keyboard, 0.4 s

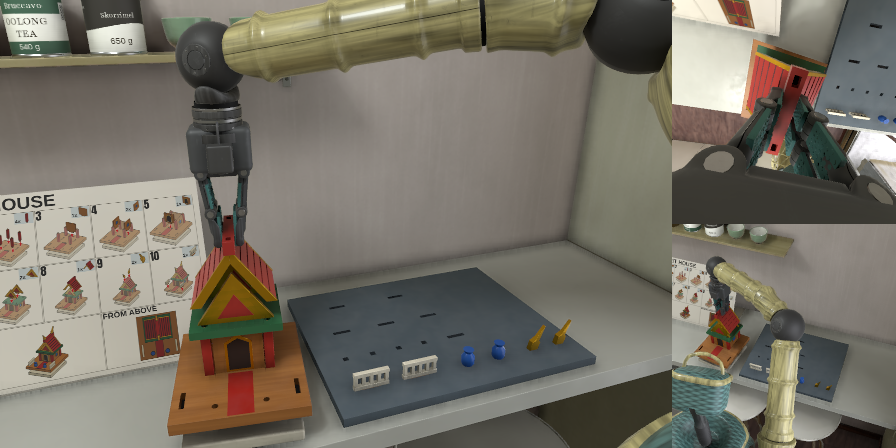R -157 260 660, 0 100 0, 98 0 19, 15. Camera 535, -1 36 93, 100 2 0

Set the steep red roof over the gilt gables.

> a1 f7 s1 x15
